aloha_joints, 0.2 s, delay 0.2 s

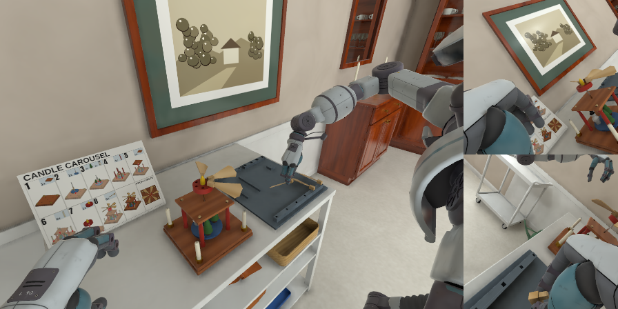R joints 128 58 -120 122 114 -38 -51, 547 -127 110, 4 5 -100, -8 100 5, 0, tips 21 43 153, 24 70 155, 9 56 79. L joints 29 50 43 99 104 -89 -46, 560 600 295, 37 -35 -86, -61 60 -51, 62, tips 22 -17 153, 30 -99 154, 6 -99 154. Torso joints 446. Camera 224 640 664, 56 -68 -47, -77 -63 -2
[0.502, 0.881, 0.749, 1.725, 1.814, -1.548, -0.798, 0.52, 0.022, -0.017, 0.153, 0.030, -0.099, 0.154, 0.006, -0.099, 0.154, 2.228, 1.020, -2.086, 2.122, 1.996, -0.656, -0.898, 0.00, 0.021, 0.043, 0.153, 0.024, 0.070, 0.155, 0.009, 0.056, 0.079, 0.446]

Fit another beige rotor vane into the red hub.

[0.500, 0.879, 0.749, 1.724, 1.813, -1.548, -0.800, 0.52, 0.022, -0.017, 0.153, 0.030, -0.100, 0.155, 0.006, -0.099, 0.155, 2.193, 0.980, -2.045, 2.000, 2.205, -0.790, -0.817, 0.00, 0.023, 0.056, 0.149, 0.026, 0.058, 0.150, 0.009, 0.056, 0.079, 0.447]
